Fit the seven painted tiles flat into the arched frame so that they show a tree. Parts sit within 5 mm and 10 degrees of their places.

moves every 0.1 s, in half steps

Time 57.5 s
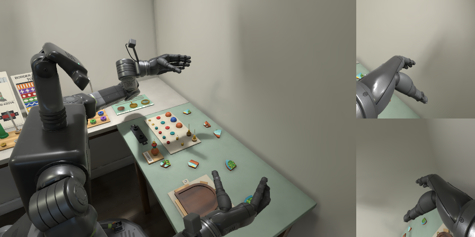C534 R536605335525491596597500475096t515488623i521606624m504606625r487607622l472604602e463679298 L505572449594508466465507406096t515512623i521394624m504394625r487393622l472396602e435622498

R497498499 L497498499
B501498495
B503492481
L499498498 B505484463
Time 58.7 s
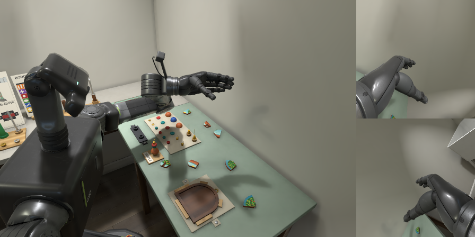C534 R528605278552491585585500447096t515488623i521606624m504606625r487607622l472604602e447679264 L533572395579509439439507421096t515512623i521394624m504394625r487393622l472396602e480622464

hold
hold
hold
hold
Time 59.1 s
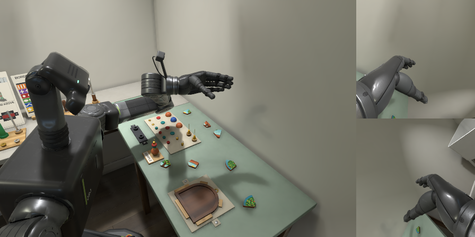C534 R528605279552491585585500448096t515488623i521606624m504606625r487607622l472604602e447679265 L533572397579509440439507421096t515512623i521394624m504394625r487393622l472396602e480622465

hold
hold
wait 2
Li498500500m500513500r500505501
Li496500500m500539491r500528499l501515506
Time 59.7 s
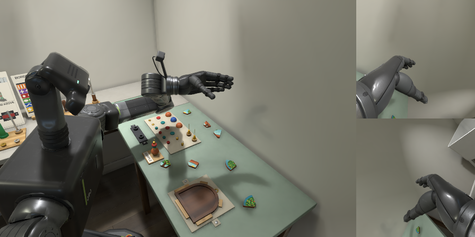C534 R528605279552491585585500448096t515488623i521606624m504606625r487607622l472604602e447679265 L533572397579509440439507421096t515512623i521394624m504397625r487394622l472396602e480622464

Li495500500m501556468r501560478l505546502
Lm502545454r502558452l507563477
Li498500500m502521461r505532448l506545454
Lm501505480l503516461
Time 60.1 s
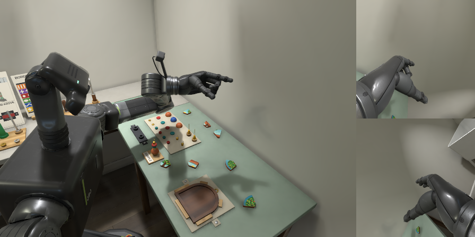C534 R528605279552491585585500448096t515488623i521606624m504606625r487607622l472604602e447679265 L533572397579509440439507421072t515512623i516396624m505455586r490459587l477455592e480622464

Ll501501482
Ll500499494
L497498504503500501500t500496501i500504501l501500496
L498498510509498500500t500490502i500510502
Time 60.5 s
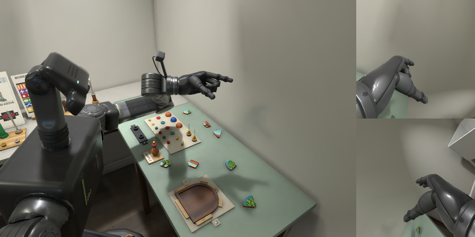C534 R528605279552491585585500448096t515488623i521606624m504606625r487607622l472604602e447679265 L533572397579509440439507421070t515511623i515396624m506456575r490460566l478461561e480622465

L501504520523494502500t500488501i500511501
L501518530546488507500t500488500i500513496
L501532539565484511500t500490495i500511491
L503542543579482512500t500490488i500512484e467464538
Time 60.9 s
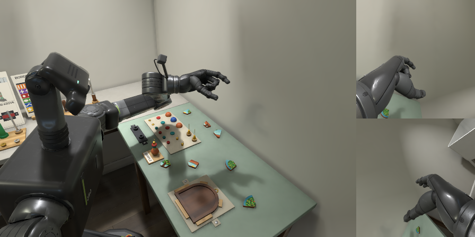C534 R528605279552491585585500448096t515488623i521606624m504606625r487607622l472604602e447679265 L534576402582527450444526422046t515495624i516414621m506456575r490460566l479461560e476618469

L506550544584482513500t500489483i500509486e465468537
L508556547588484513500t500494490i500503493e459476540
L508562549586490512500t500496493i500501497e454490538
L508568552583494511500t499497500i500503500m500500499r500500499l500500499e445500542
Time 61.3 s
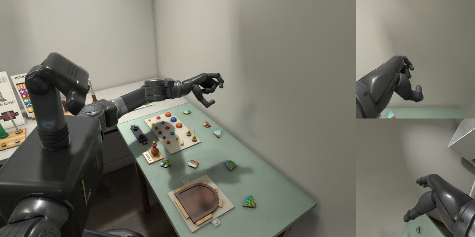C534 R528605279552491585585500448096t515488623i521606624m504606625r487607622l472604602e447679265 L536588413583554483447563443031t516485609i516422608m506456575r490460566l479461560e468613476

L510578557578500509500t500500498i500501499m500500499e428508548
L512588565572508507500t500499499m501500500
L513596572564514509500i500499500m500500501
L514604575558520510500r500500501
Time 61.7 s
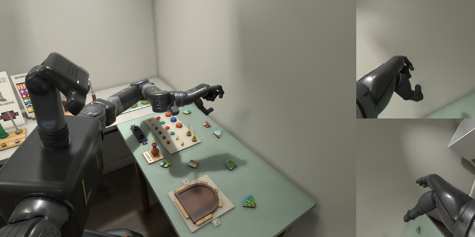C534 R528605279552491585585500448096t515488623i521606624m504606625r487607622l472604602e447679265 L538606426579560509442579481029t516483607i516423607m507456574r490460565l479461559e452616487

L517606576554524516500
L518604574550524529500
L518598569542522542500
L519588562534522552500
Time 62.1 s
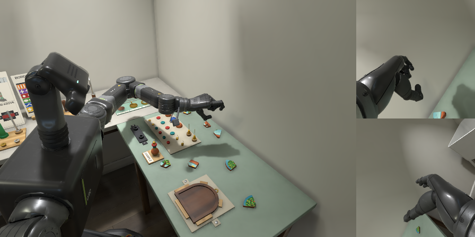C534 R528604279552491585585500448096t515488623i521606624m504606625r487607622l472604602e447679265 L541627441570569520428568517029t516483607i516423608m506456575r491460566l479461559e434615492

L521578557526520558500
L521572552519520562500
L521572548512520561500
L519574544507520561500e551492486
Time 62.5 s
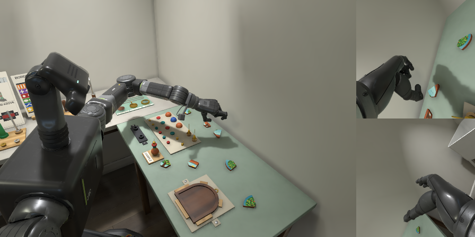C534 R528605279552491585585500448096t515488623i521606624m504606625r487607622l472604602e447679265 L545643452541588524412532535029t516483607i516423608m506456575r491460566l479461559e437614492

L517570540504518558500
L513562531500514547500
L509556522498510532500
L503542514499506516500
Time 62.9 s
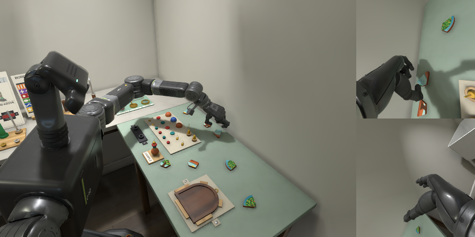C534 R528605279552491585585500448096t515488623i521606624m504606625r487607622l472604602e447679265 L547657459513597521410502544029t516483607i516423608m506456575r491460566l479461559e447614489

L499524507
L498508501
hold
L499498498
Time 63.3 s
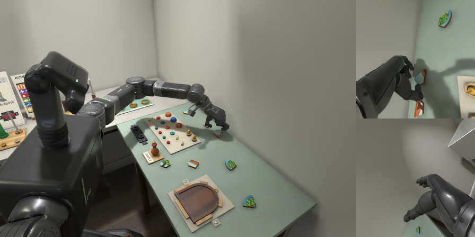C534 R528605279552491585585500448096t515488623i521606624m504606625r487607622l472604602e447679265 L547660460511597521411500545029t516483607i516423608m506456575r491460566l479461559e448614488

hold
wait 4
L497494499
hold
L497494499
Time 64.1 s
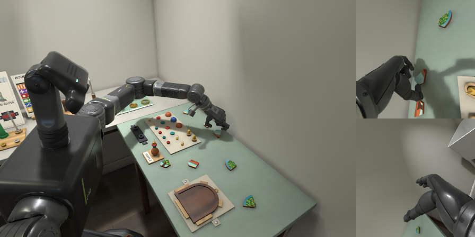C534 R528605279552491585585500448096t515488623i521606624m504606625r487607622l472604602e447679265 L547660460511597521411500545029t516483607i516423608m506456575r491460566l479461559e448614488

hold
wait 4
L504502503
L508510507
L509520509
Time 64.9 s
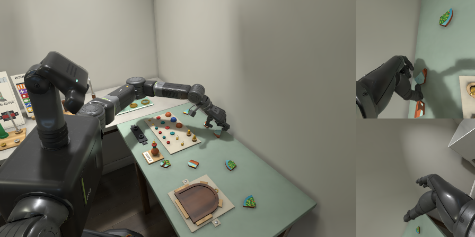C534 R528605279552491585585500448096t515488623i521606624m504606625r487607622l472604602e447679265 L548661461511597521411500545029t516483607i516423608m506456575r491460566l479461559e448615488

L509526509
L507530505
L504534503
L500530500
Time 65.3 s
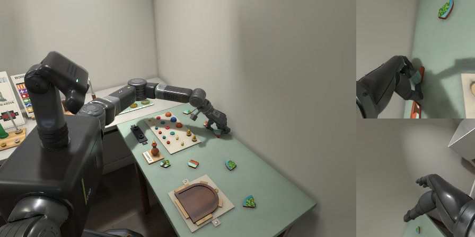C534 R528605279552491585585500448096t515488623i521606624m504606625r487607622l472604602e447679265 L549668462511597521411500545029t516483607i516423608m506456575r491460566l479461559e449617487

L498520501
L497508499
hold
hold
L495498498
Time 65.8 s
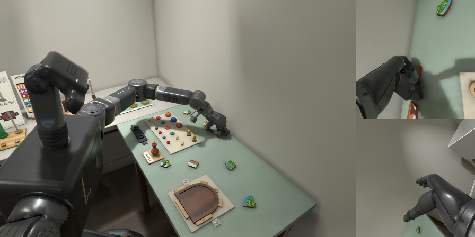C534 R528605279552491585585500448096t515488623i521606624m504606625r487607622l472604602e447679265 L549670462511597521411500545029t516483607i516423608m506456575r491460566l479461559e449617487

L491496495
L491496495
hold
hold
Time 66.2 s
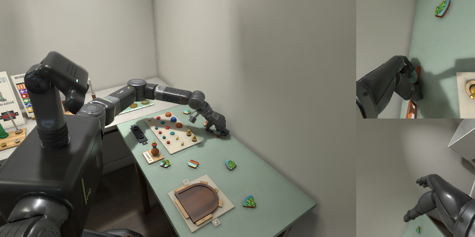C534 R528605279552491585585500448096t515488623i521606624m504606625r487607622l472604602e447679265 L548670462511597521411500545029t516483607i516423608m506456575r491460566l479461559e448617488

hold
Lt501494499i500505500
hold
Li501505500
Li501505500
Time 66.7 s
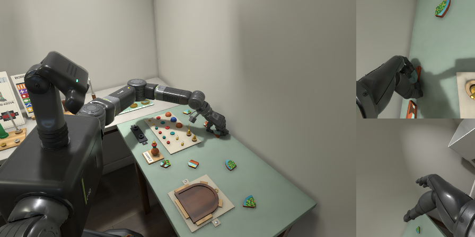C534 R528605279552491585585500448096t515488623i521606624m504606625r487607622l472604602e447679265 L548670462511597521411500545021t516478606i517428608m506456575r491460566l479461559e448617488

Li501505500
Lt500503500i500501499m500500499
Lt500499499i500502498m500500497r500499498l500499499
Lt500497499i500503498r500500497l501500497
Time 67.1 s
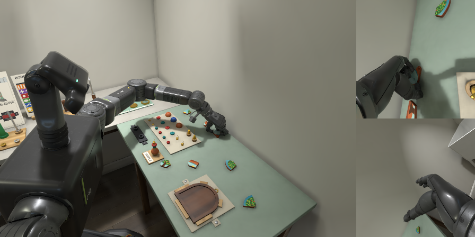C534 R528605279552491585585500448096t515488623i521606624m504606625r487607622l472604602e447679265 L548670462511597521411500545021t516479606i517430607m506456573r491460565l479461559e448617488

Li500502499m500500497l501500497
L497496499t500496500i500504500m500500497r500500497l501500497
L497490499m500500497r500500497
L497482499t501496499i501505499m500500497l500500498
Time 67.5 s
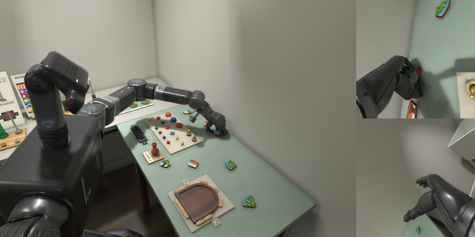C534 R528605279552491585585500448096t515488623i521606624m504606625r487607622l472604602e447679265 L548669462511597521411500545019t516477607i517431608m506456569r491460561l479461555e448617488

L499472498t501495499i501505499m500500497r499500497l500500498
L499464498m500500497l500500498
L497468499m500500497r500499497l500499498
L497482499
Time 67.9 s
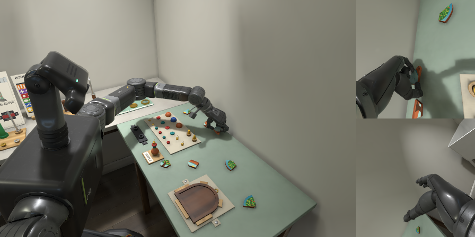C534 R528605279552491585585500448096t515488623i521606624m504606625r487607622l472604602e447679265 L548664462511597521411500545019t517477607i517431608m506456565r490460558l479460553e448616488

Lt500495498m500499497r500499498l500499498
hold
hold
L497480495r499499499l500499499
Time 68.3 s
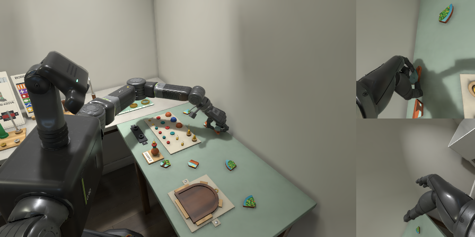C534 R528605279552491585585500448096t515488623i521606624m504606625r487607622l472604602e447679265 L548664462511597521411500545019t517477606i517430608m506455563r490459557l479459551e448616488

L497460486502500495500
L492444461504504476500
L485442438508510456500i501506498r500498499
L479446417510522442500
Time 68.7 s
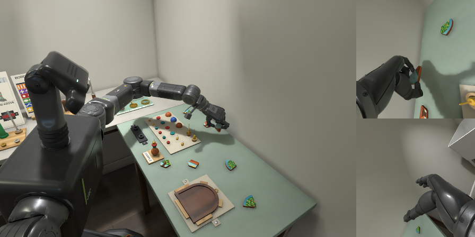C534 R528605279552491585585500448096t515488623i521606624m504606625r487607622l472604602e447679265 L548654453530592524414515549019t517477606i517430608m506455563r490458556l478458551e444615489

L476456405511530437500
L472466396512538438500
L468474389512542443500
L466480381511546454500e496516500
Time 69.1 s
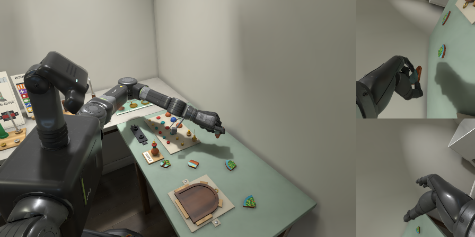C534 R528605279552491585585500448096t515488623i521606624m504606625r487607622l472604602e447679265 L544647433569570517441540570019t517477606i517430608m506455563r490457556l478458550e436617491

L464482371510546466500e513514498
L461484365510544480500e535512490
L459488362507542492500e552508484
L457496361504538507500
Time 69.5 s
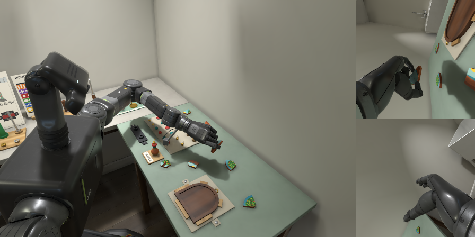C534 R528604279552491585585500448096t515488623i521606624m504606625r487607622l472604602e447679265 L536644406579561499469542586019t517477606i517430608m506455563r490457556l478458550e442619490

L457500361502534519500
L455504366501524535500
L455508366503516547500
L457516374510506557500e627468418
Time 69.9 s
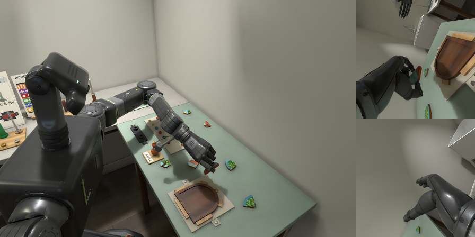C534 R528605279552491585585500448096t515488623i521606624m504606625r487607622l472604602e447679265 L527646379560579489473533590019t517477606i517430608m506455563r490457556l478458550e461617481

L459524384515500559500e625462401
L460534395523496556500e617462388
L463544407526494549500
L469552428522496536500
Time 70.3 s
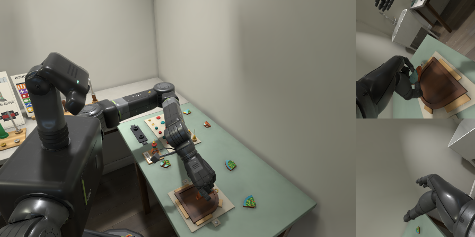C534 R528605279552491585585500448096t515488623i521606624m504606625r487607622l472604602e447679265 L519655360529596505463507593019t517477606i517430608m506455563r490457556l478458550e484611461

L476554451515498522500
L486546476507498510500
L493530490
L496514497
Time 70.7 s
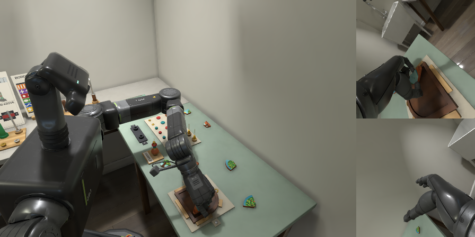C534 R528605279552491585585500448096t515488623i521606624m504606625r487607622l472604602e447679265 L517662355522597510462499592019t517477606i517430608m506455563r490457556l478458550e490614451

hold
hold
hold
L499498503
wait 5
L499498503
hold
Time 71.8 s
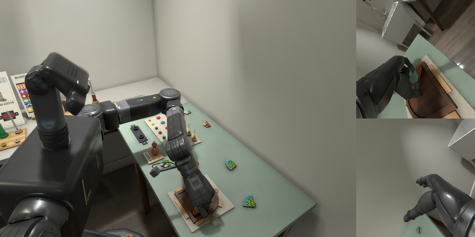C534 R528605279552491585585500448096t515488623i521606624m504606625r487607622l472604602e447679265 L517663355522597509462500592019t517477606i517430608m506455563r490457556l478458550e490614451

L497498504
hold
hold
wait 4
L500504500
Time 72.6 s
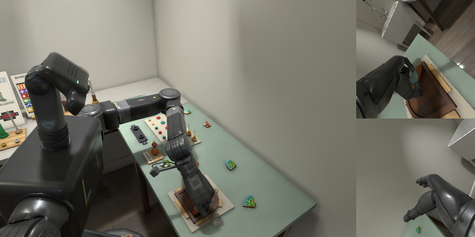C534 R528605279552491585585500448096t515488623i521606624m504606625r487607622l472604602e447679265 L516663355522597509462500592019t517477606i517430608m506455563r490457556l478458550e490614452

L500510500500498500500
L501514502
L501512502
L499506498
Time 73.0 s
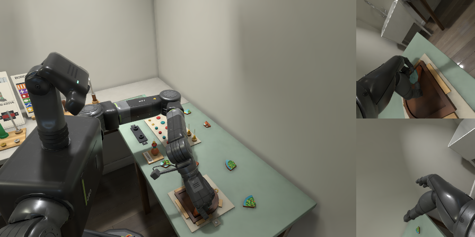C534 R528605279552491585585500448096t515488623i521606624m504606625r487607622l472604602e447679265 L517666355522597510461500592019t517477606i517431608m506455563r490457556l478458550e490616451

L496502497
L496500497
hold
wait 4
Lt500498499i500503499
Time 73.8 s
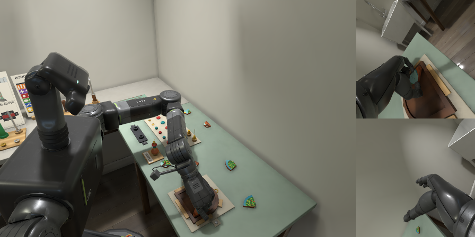C534 R528605279552491585585500448096t515488623i521606624m504606625r487607622l472604602e447679265 L517666354522597509461500592019t517477607i517431608m506455563r490457556l478458550e490616451

L498498501t499500500i500501500
L498496501t500501500i500499500
L498492501t500502500i500498500
L498486501t500503500i500497500
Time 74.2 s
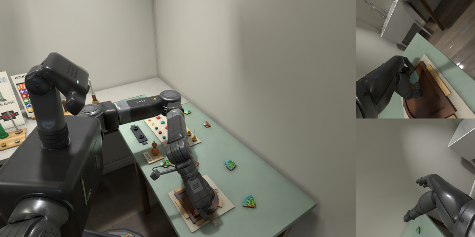C534 R528605279552491585585500448096t515488623i521606624m504606625r487607622l472604602e447679265 L517666354522597510461500592021t517478607i517430608m506455563r490457556l478458550e490616451

L498476501499500498500t500504500i500496500m500500501r500501501l500500501
L504466503500500496500t499507501i499492501m500501505r500502504l501503503
L509458505498500487500t499505501m500502507r500503505l500501504e499472503
L523452507499498465500m500501507r500501506l501502504
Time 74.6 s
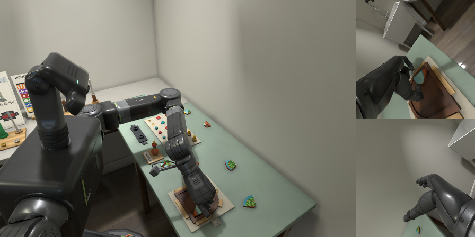C534 R528605279552491585585500448096t515488623i521606624m504606625r487607622l472604602e447679265 L518660354525596509461501592030t516485607i516422608m506457567r490459559l478460553e490613451

L537452508500496440500m500500506l500501505
L554460510500494427500r500500502
L570468511499490429500m500500503r500500502l500499503
L596476514496484451500r500500502l501500502
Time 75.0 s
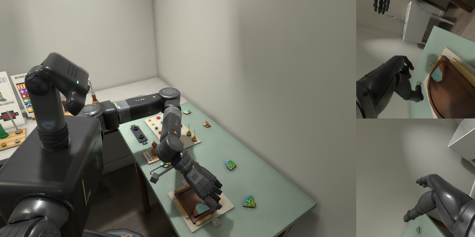C534 R528605279552491585585500448096t515488623i521606624m504606625r487607622l472604602e447679265 L529652356562577511461519590032t516485608i516421608m506457573r490460563l478461558e489615452

L613486518493478481500r500500502e505510488
L610496520488478517500r500500502
L588504517484484545500
L569506513481488561500
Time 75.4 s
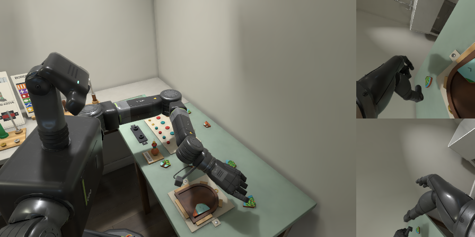C534 R528605279552491585585500448096t515488623i521606624m504606625r487607622l472604602e447679265 L550651359557581514449521583031t516485608i516421608m506457574r490460566l479461560e491614449

L557512512479490566500
L548518512479492566500
L540526509481494561500
L533536508484494550500
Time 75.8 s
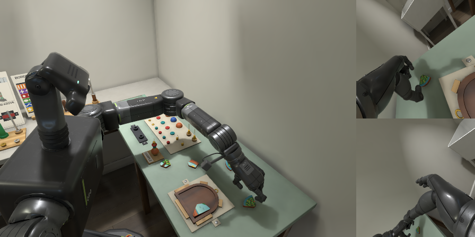C534 R528605279552491585585500448096t515488623i521606624m504606625r487607622l472604602e447679265 L559656361516599505437507578031t516485608i516421608m506457574r490460566l479461560e494612444

L523544507488496535500
L513538505494498519500
L504528503
L499514503
